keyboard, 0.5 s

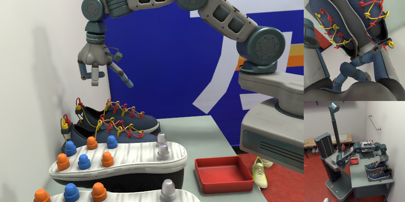R -216 226 785, -19 98 8, -96 -17 -23, 83, tips 0 -125 136, 6 0 129, 0 -23 98, -7 0 129. Base. Camera 433, -2 34 94, 100 7 0

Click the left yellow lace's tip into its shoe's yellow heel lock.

> d22 f33 s2 i13 q30 l11 x1
